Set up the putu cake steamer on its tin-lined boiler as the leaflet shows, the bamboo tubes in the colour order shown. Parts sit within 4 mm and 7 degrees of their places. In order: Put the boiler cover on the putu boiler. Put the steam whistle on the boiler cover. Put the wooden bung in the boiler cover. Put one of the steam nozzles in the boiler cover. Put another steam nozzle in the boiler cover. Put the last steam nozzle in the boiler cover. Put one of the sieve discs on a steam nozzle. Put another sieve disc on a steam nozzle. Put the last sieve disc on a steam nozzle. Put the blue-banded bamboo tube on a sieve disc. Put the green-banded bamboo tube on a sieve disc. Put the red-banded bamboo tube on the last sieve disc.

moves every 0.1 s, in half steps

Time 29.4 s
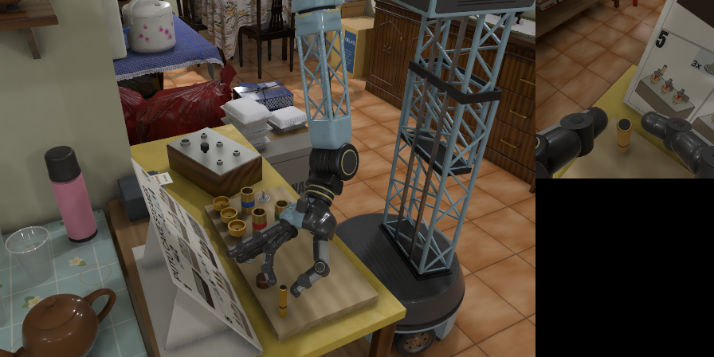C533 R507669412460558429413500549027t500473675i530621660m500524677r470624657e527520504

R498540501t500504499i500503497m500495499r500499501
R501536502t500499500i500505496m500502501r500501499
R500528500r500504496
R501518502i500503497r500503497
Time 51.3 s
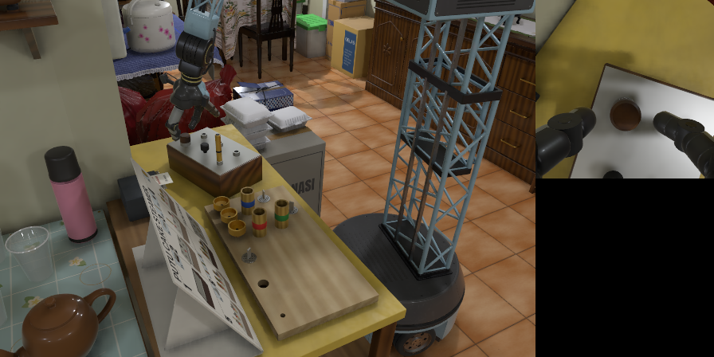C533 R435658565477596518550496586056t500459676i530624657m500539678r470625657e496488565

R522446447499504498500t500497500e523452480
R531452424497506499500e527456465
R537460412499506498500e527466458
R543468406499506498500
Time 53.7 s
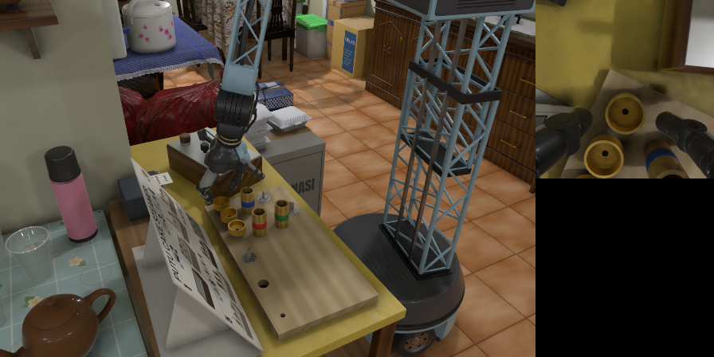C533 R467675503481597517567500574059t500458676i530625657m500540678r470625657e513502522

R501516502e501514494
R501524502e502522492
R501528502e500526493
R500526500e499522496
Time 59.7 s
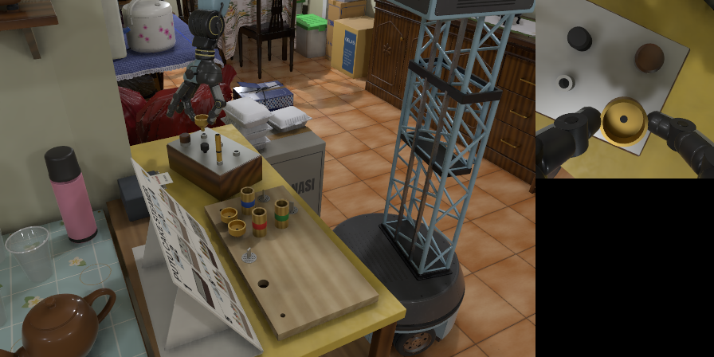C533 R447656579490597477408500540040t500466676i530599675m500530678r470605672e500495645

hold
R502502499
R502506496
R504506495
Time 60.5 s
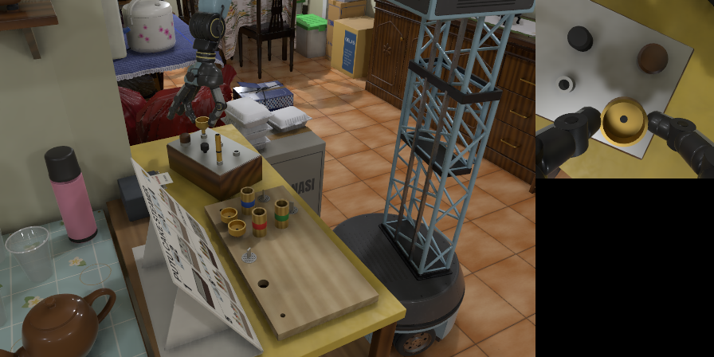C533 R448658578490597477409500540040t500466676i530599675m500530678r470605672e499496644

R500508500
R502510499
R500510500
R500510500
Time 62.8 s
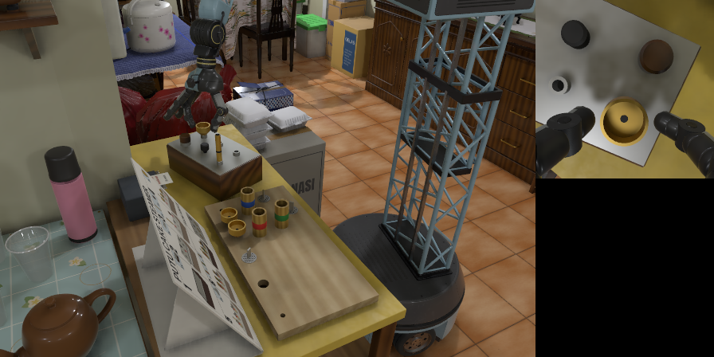C533 R448662578490597477409500540056t500459676i530618663m500539678r470615666e498500643

Rr500509492
Ri500508492r500505496
Rr500505496
R500490500t500498500i500508493m500502500
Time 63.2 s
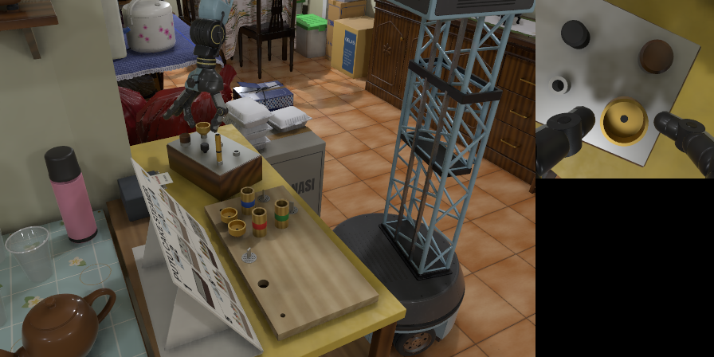C533 R448662578490597477409500540056t500459676i530620661m500539678r470622660e498500643

R500474500i500505496
R501452497i500505496
R503432493i500501499e519448511
R509422477496498501500e521440505
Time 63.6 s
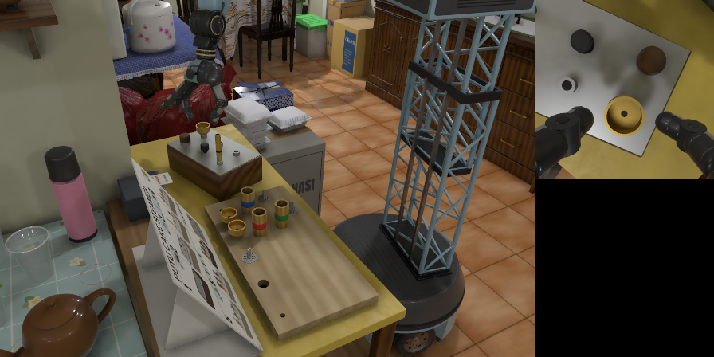C533 R448653578489597477409500541059t500458676i530624657m500540678r470623659e501493644

R513416458494498502500e519436497
R520426436492500503500
R525446416492500503500i500502498
R529474403491498504500
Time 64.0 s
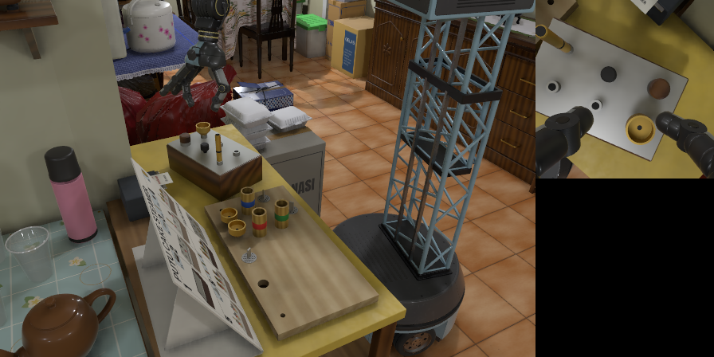C533 R451638566487595472408499540059t500458676i530623658m500540678r470623659e503480639

R527494404492498506500
R527506414491500504500
R521508428492500503500
R520510441495500503500
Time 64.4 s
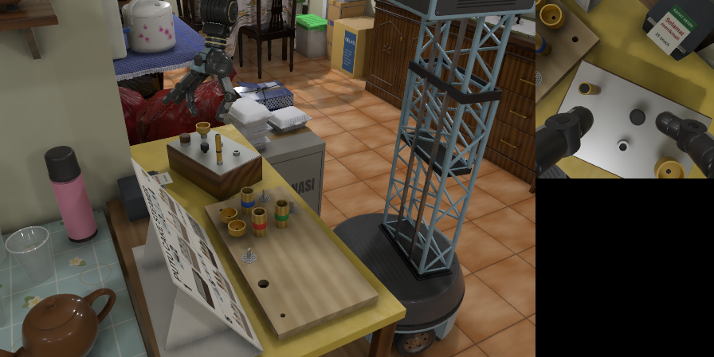C533 R457638547485593466408499540059t500458676i530623659m500540678r470623659e500474619

R518508447495498503500
R517506443495498503500e502478381
R518508440495500503500e505486381
R516508438493500504500e508490379
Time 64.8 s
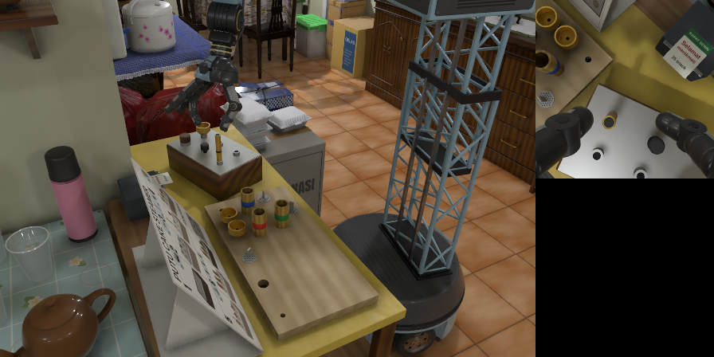C533 R460640536483591463408499539059t500458676i530623659m500540678r470623659e499470595

R520510433493500504500e510496385
R524512421492500506500e513504383
R528516409492500506500e516512381
R531524402492500506500e517520382
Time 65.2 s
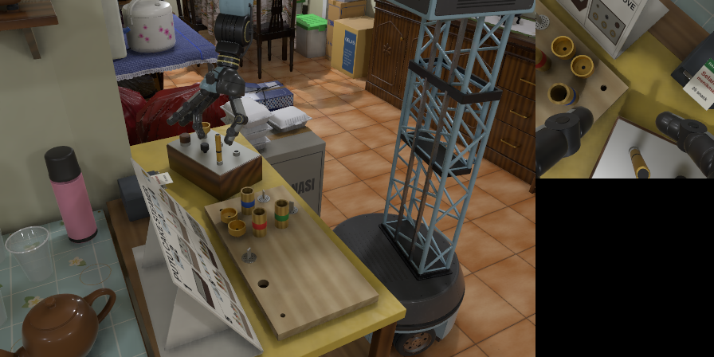C533 R465643520480588457408498539059t500458676i530623659m500540678r470623659e502470572

R530530401490500507500e517532385
R527544407491498508500e512548393
R526562417493498507500
R520578433492500506500
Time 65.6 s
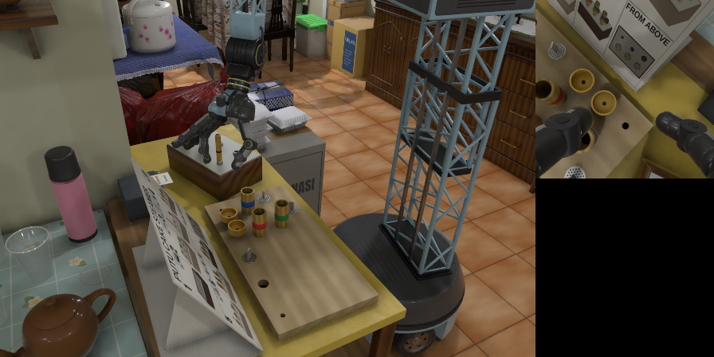C533 R470651500477585452408497538059t500458676i530623659m500540678r470623659e504480551

R516590448492500506500
R509588467493500504500e491592458
R507580481495500503500
R503564493497502502500
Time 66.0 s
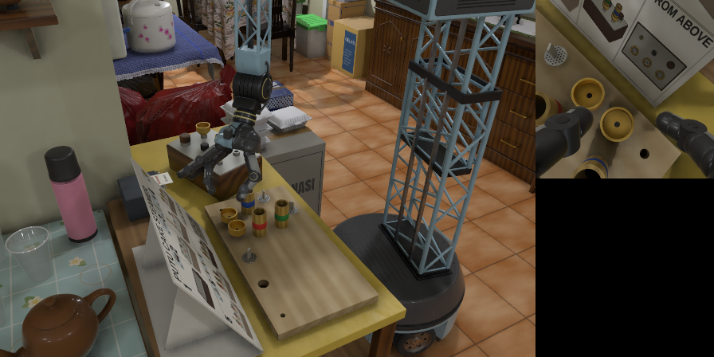C533 R472667492475582448408496538059t500458676i530623659m500540678r470623659e502498541

R502548499
R501526502
hold
hold
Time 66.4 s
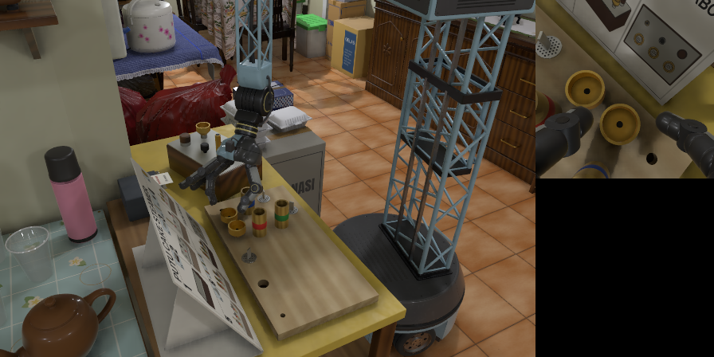C533 R473676492475581447408496539059t500458676i530623659m500540678r470623659e502505539

hold
R503512498
R506524498
R504532499498498501500
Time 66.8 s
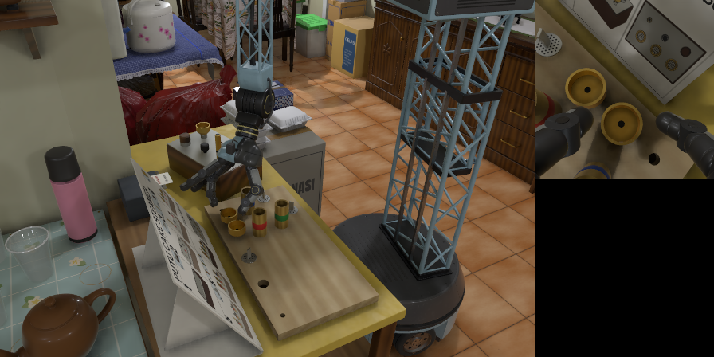C533 R473677491475581447408496539059t500458676i530623659m500540678r470623659e502507538

R502530499e494534502
R500526500e495524503
R500518500e499516498
R501510502e501508497
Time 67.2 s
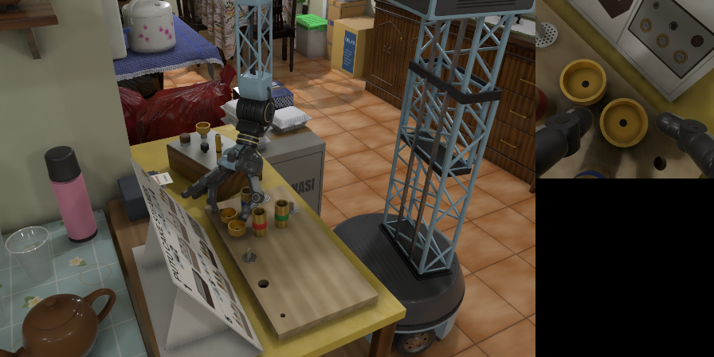C533 R474683491475581447408496538059t500458676i530623659m500540678r470623659e501513538

Re500500500
hold
hold
Rt500503500i500502498m500496500r500502498
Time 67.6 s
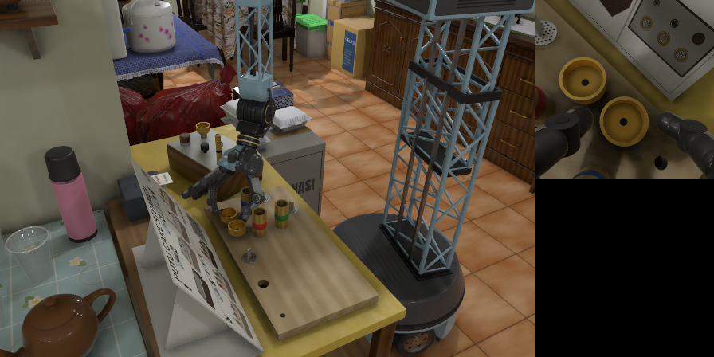C533 R474684491475581447408496538059t500458676i530623659m500540678r470623659e501513538

Rt500505500m500495500
Rt500505500m500495500
R500500500t500505500m500494500
Rt500505500m500494500
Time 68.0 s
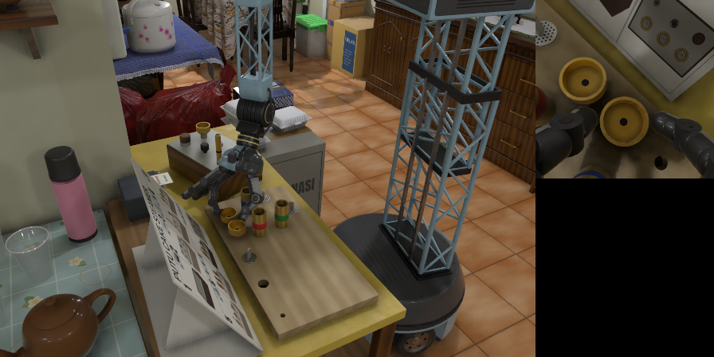C533 R474684491474581447408496538049t500462676i530622660m500535678r470622659e501513538

Rt500505500m500494500
Rt500505500m500494500
Rt500501500m500497499
Rt500504499i500501499m500492498r500501499
Rt500508498i500497502m500487496r500497503
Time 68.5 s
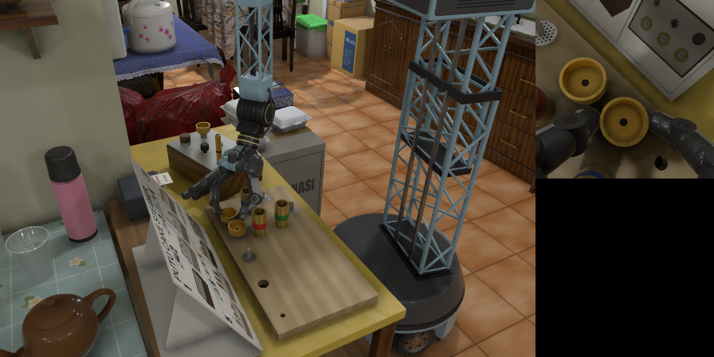C533 R474684491474581447408496538042t500465676i530621660m500531678r470622660e501513538

R500492500t500509498i500493506m500486496r500493506
R500478500t500510498i500492506m500486496r500491507
R500458500500502500500i500494504r500492506
R501442502500504500500i500496503m500486496r500494505e508442502
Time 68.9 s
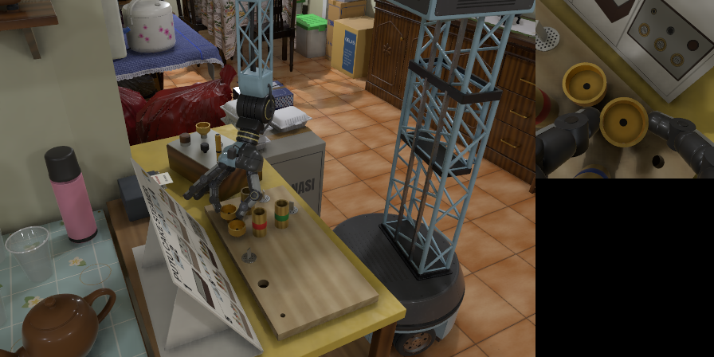C533 R474680491474581447408496539040t500466676i530611668m500530678r470613667e502509538

R501424504500508500500i500494504r500495504e512426504
R500408507500512500500e522408500
R498396516500518500500i500498501r500498501e531398499
R498392526500524500500i500498501
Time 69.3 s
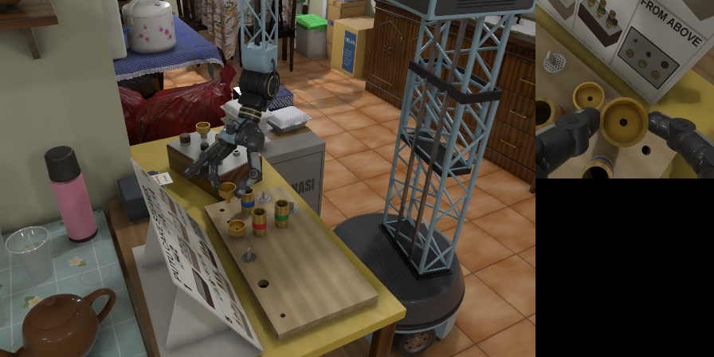C533 R474661493469581449412496546040t500466676i530606671m500530678r470607671e506491538

R496396541502530499500i500498501r500498501e557398474
R494402555502532499500i500496502r500496502e572404454
R491416569500532500500e577422446
R488432585500536500500i500496502r500496502e571444448
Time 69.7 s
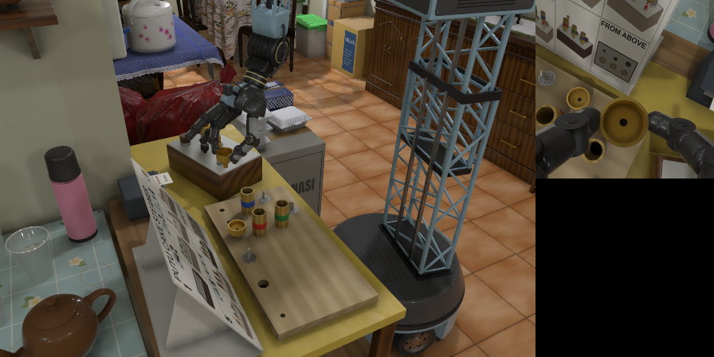C533 R472641504460581457424496565040t500466676i530603673m500530678r470604672e519471531

R485450599500538500500i500496502r500495502e560466450
R483466608501538502500e545486455
R484478612501538502500i500497501r500495502e538504453
R482484613501538502500r500495502e536516447
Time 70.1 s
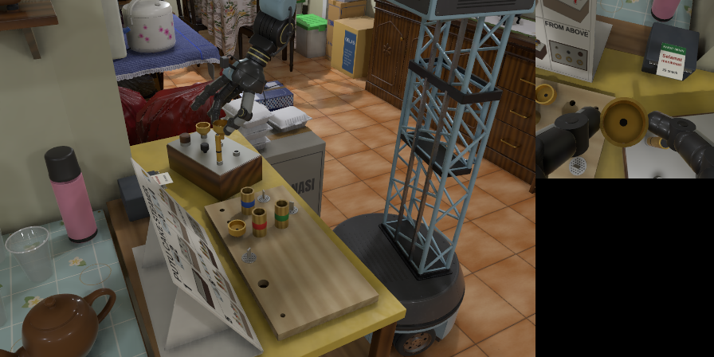C533 R469633526450581469444497582040t500466676i530598675m500530678r470598675e528466523

R482488613503538501500i500497501e526524453
R482494613503536501500e515530461
R483512610501534502500e503552462
R484538605501532502500e490578461
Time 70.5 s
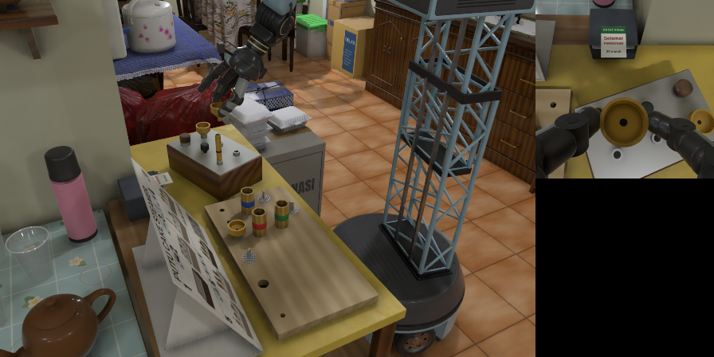C533 R466632549444581482466497594040t500466676i530596676m500530678r470595676e531472516

R487556581503528501500e479584473
R491562552503522501500e494594458
R496564534501516502500e519614432
R499564520501512502500e541630417
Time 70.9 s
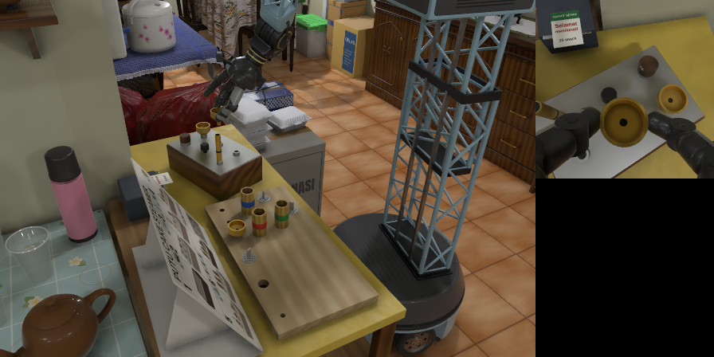C533 R464642561442581491480496598040t500466676i530596676m500530678r470595676e529491508

R498562511501512502500e553632418
R499554506e555622432
R501542504e544592451
R501528502e527562475
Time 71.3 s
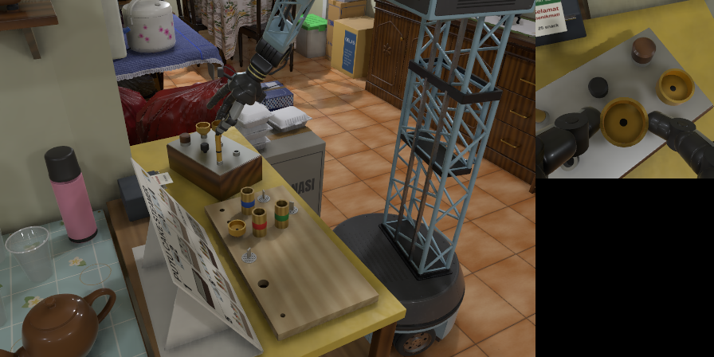C533 R463655564441581495487496599040t500466676i530596676m500530678r470595676e538515495

Re514528488
hold
hold
hold
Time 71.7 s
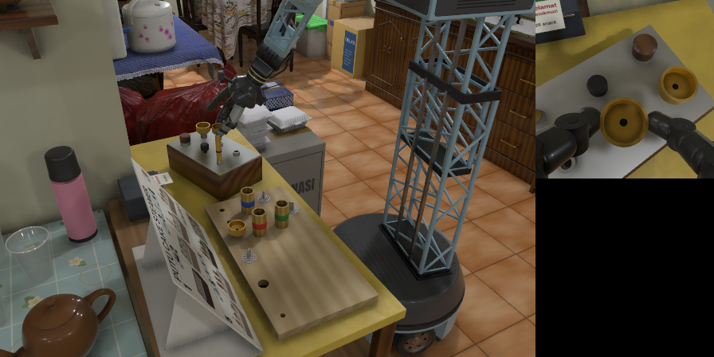C533 R463656564441581495487496599040t500466676i530596676m500530678r470595676e540518493

R498506501
R497510502e504514495
R498510504e506518494
R498506501e505516497
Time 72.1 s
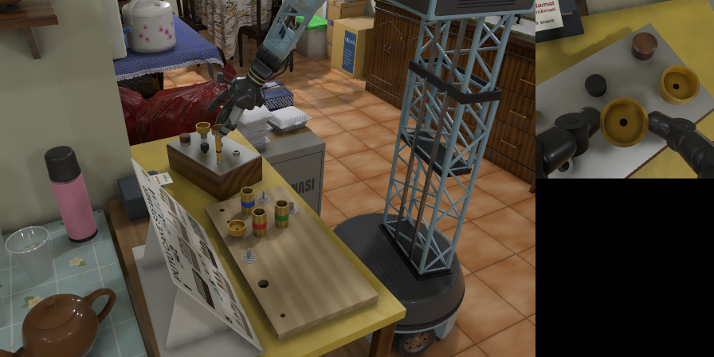C533 R463658564441581496487496599040t500466676i530596676m500530678r470595676e540520493

R500506500e505514497
R500508500e508518494
R500508500e512518489
R502512499e510524493
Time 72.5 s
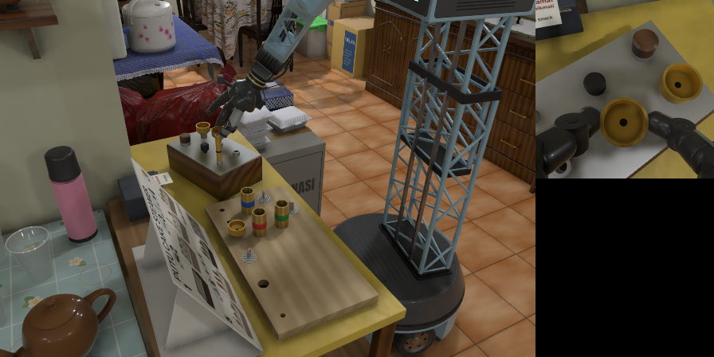C533 R463660564441581496487496599040t500466676i530596676m500530678r470595676e542524492

R500510500e513524491
R502514503e512526492
R500510500e513522491
R500512500e513528494
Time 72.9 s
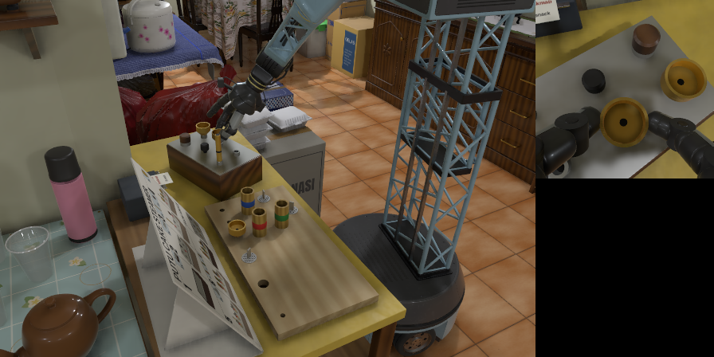C533 R463662564441581496487496599040t500466676i530596676m500530678r470595676e544529491

R500506500e512516492
Re505506497
hold
hold
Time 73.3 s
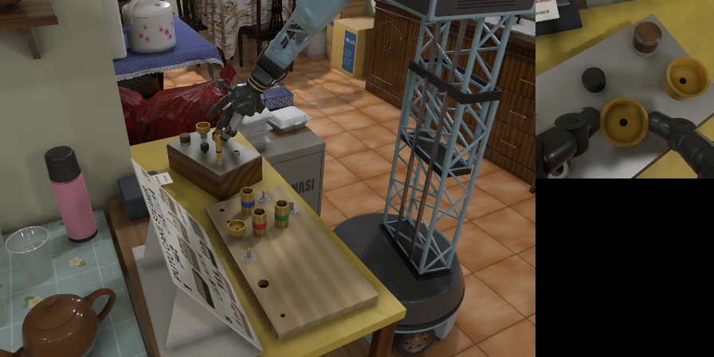C533 R463663564441581496487496599040t500466676i530596676m500530678r470595676e545531490

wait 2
Rt500505499m500493499
Rt500500499m500499500
Rt500499500m500501500
hold
Rt500499500m500501499
Rt500499500m500501500
Rt500495500i500502499m500505500r500502499
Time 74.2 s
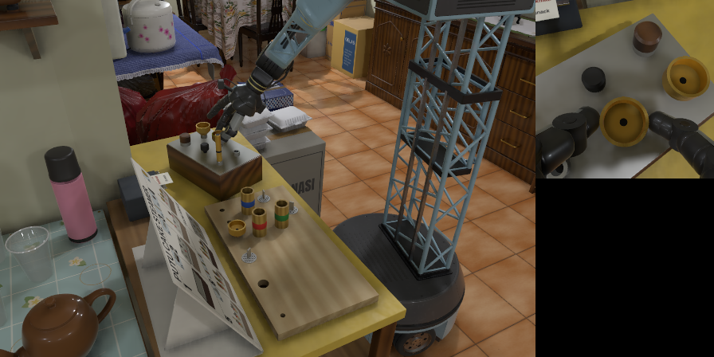C533 R463663564441581496487496599045t500464676i530596676m500532678r470595676e545531490

Rt500493500i500515492m500507500r500515492
Rt500495500i500517491m500505500r500520489
Rt500498500i500516490r500519488
Ri500513490r500514490
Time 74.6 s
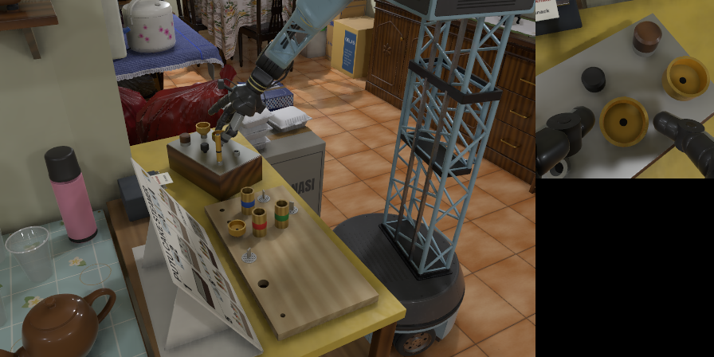C533 R463663564441581496487496599056t500459676i530612667m500538678r470613666e545531490

Ri500511491r500510492
Ri500508493r500507494
Ri500505496
hold
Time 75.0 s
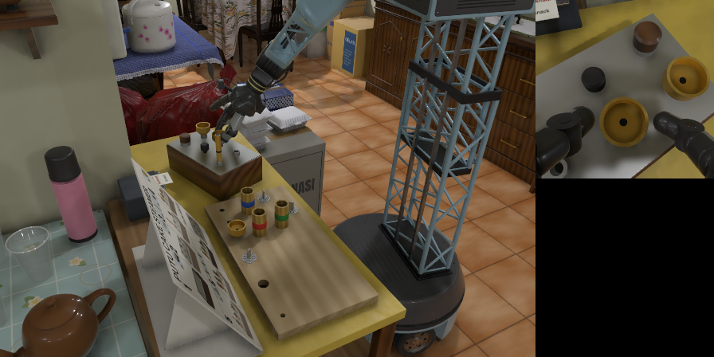C533 R463663564441581496487496599056t500459676i530625657m500538678r470624657e545531490

Rr500501499
hold
R500490500t500498500m500503500
R500474500
R501452497m500502500
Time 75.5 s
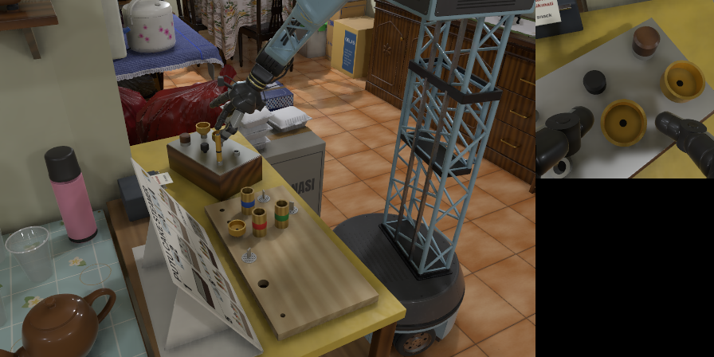C533 R463660564441581496487496599059t500458676i530625657m500540678r470624657e546529490

R501434494501498497500
R504422481501494497500
R507414464501490497500
R512422439502488496500e547410483
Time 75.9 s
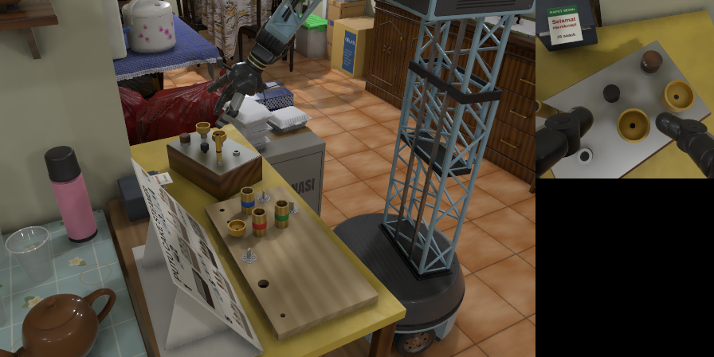C533 R464643558442581493482495598059t500458676i530625657m500540678r470624657e548513489

R515442418502486496500
R519470403504484495500
R520492397503482493500
R521504395503482493500
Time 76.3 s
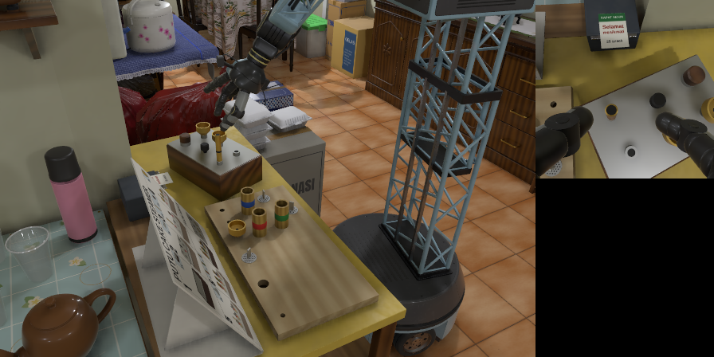C533 R468638538447584489470494595059t500458676i530625657m500540678r470624657e560500484

R521512395502482496500
R522516393502482496500
R522516393504480495500
R521514395503480493500
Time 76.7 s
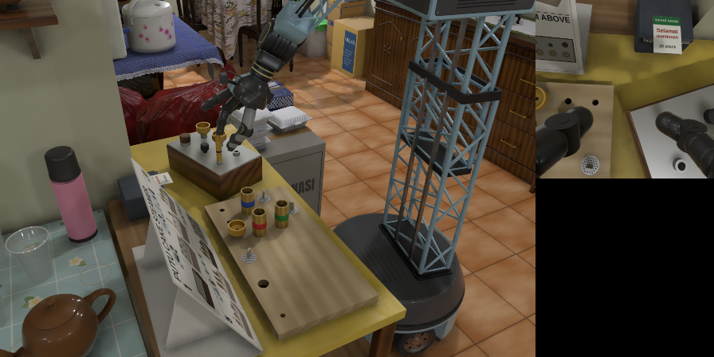C533 R473641516451586484457493590059t500457676i530625657m500540678r470624657e570497481

R521514395504480495500
R520520397504482495500
R523528398504482495500
R519538406502482496500
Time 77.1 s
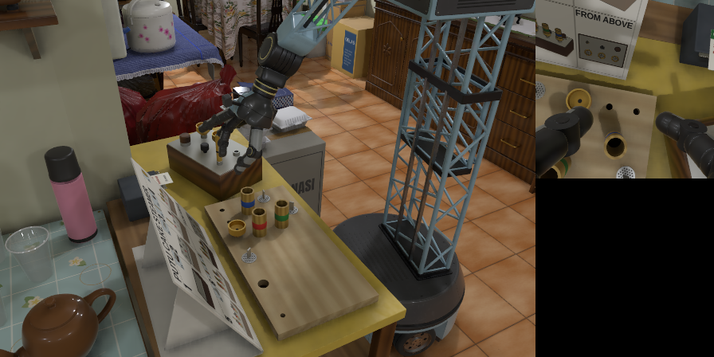C533 R477646494457588480446492583059t500457676i530625657m500540678r470624657e575496480

R519554413502482496500
R516572427502484496500
R513584441503486498500
R508588461503488498500
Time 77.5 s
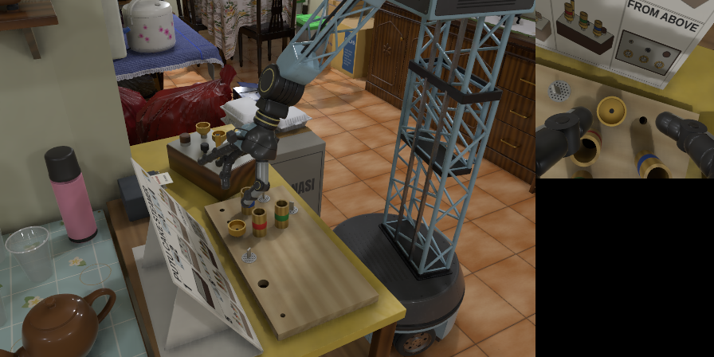C533 R480662480461589478436491577060t500457676i530625657m500540678r470624657e575506478

R504582478502492499500
R502568492499494498500
R502552496
R500532500
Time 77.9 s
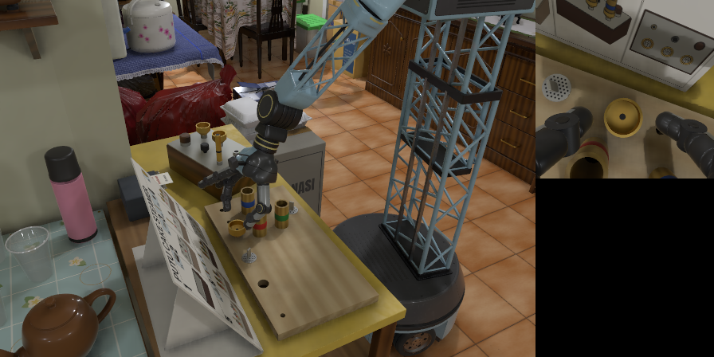C533 R480675477463590477434492574060t500457676i530625657m500540678r470624657e574519477

R500514500
hold
hold
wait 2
R498510501
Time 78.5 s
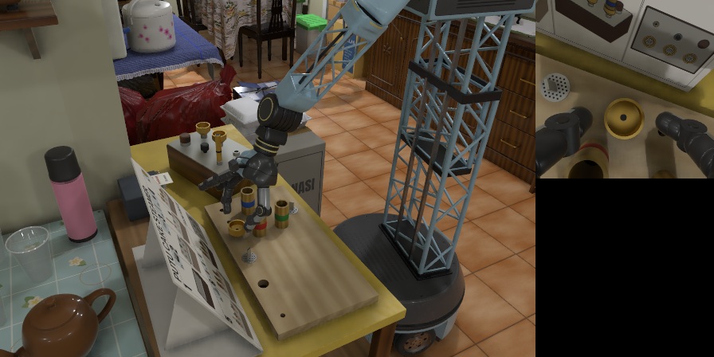C533 R480676477463590477434492574060t500457676i530625657m500540678r470624657e574521477

R497520502
R497528502
R498526501
R501524502
